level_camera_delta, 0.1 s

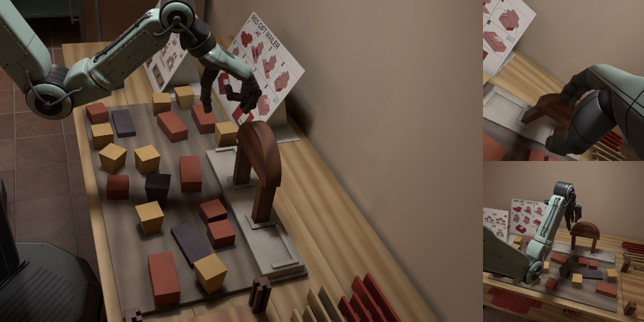R 39 626 949, 3 99 -11, 97 0 24, 71, tips 19 11 149, 31 101 150, 8 101 150, -13 48 80. Base. Camera 926, 8 64 76, 99 -12 0

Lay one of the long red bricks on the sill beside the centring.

R466538517497504500501t500500500i500500500m500500500r500500500 B500500500
